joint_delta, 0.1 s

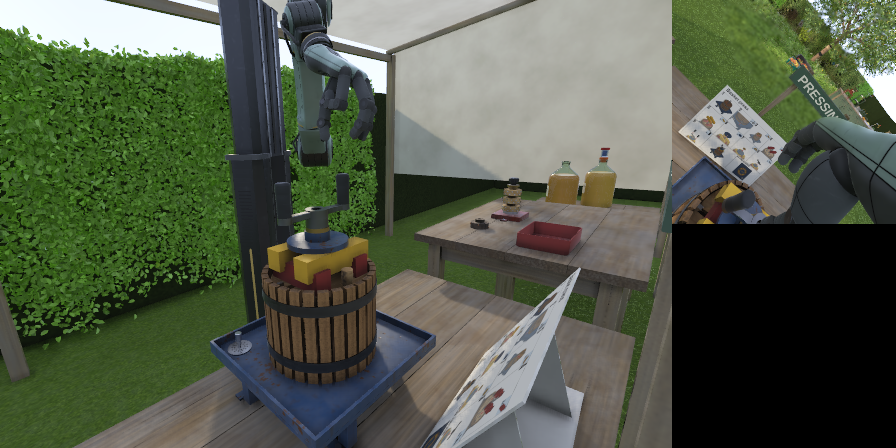R joints 75 8 141 21 -111 -35, 255 -382 528, -8 -19 -98, 87 -49 2, 69, tips 19 12 148, 31 100 149, 8 101 150, -13 49 79. Torso joints 828. Base. Camera 412 -1020 519, -25 93 -26, 97 25 -3

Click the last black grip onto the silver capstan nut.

done
